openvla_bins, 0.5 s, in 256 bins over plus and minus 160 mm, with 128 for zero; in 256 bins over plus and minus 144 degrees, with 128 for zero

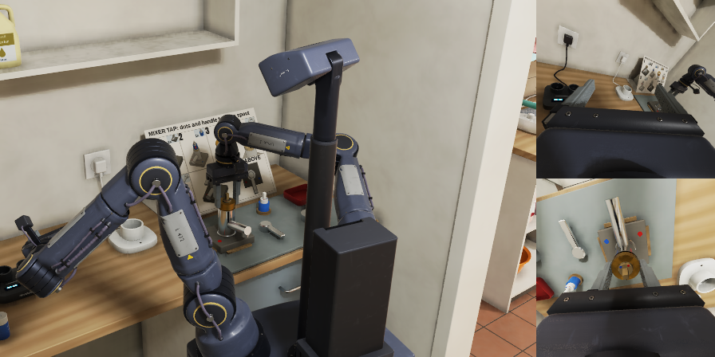R -119 66 1931, -4 90 43, -86 18 -47, 48. L -466 107 1503, -11 -36 93, 92 -38 -4, 110. Base. Camera 1843, 4 -90 -42

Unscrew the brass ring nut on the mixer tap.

128 128 128 128 126 127 146 128 128 128 128 128 128 255 128 128 128
